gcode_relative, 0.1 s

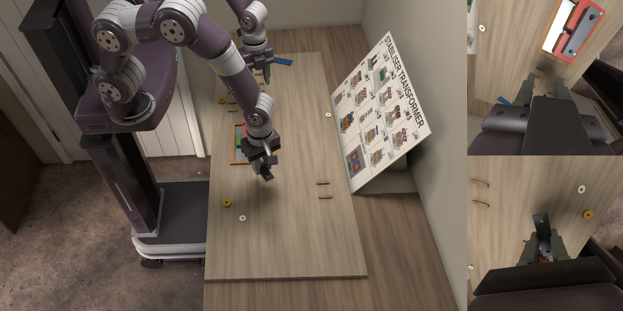R 409 -301 122, 0 -1 -100, -88 -47 0, 25. L 412 -20 190, 3 -2 -100, -96 -26 -3, 42. Base. Camera 411 -958 1007, -7 62 -78, 100 1 -9

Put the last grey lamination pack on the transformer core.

T1 G91 G1 X-2.2 Y19.4 Z13.3 A-0.2 B0.1 C-3.4 S0.3
T2 G91 G1 X5.6 Y22.3 Z-0.6 A-0.1 B0.2 C4.0 S42.5
